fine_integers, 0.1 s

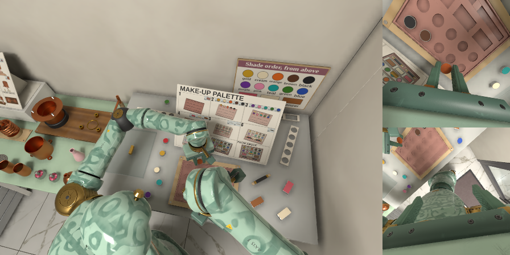R 323 -131 325, 0 0 -100, 0 -100 0, 110. L 503 40 71, -7 -9 -99, -84 54 1, 24. Base. Camera 228 -190 935, 38 35 -86, 62 -78 -5
32268,-13079,32547,31410,10,-22,11000,50306,3983,7085,14489,-26676,735,2434,0,0,0

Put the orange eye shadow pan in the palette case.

32252,-13046,32546,31418,11,-16,11000,50666,687,5628,14274,-26787,921,1446,29,-15,-2
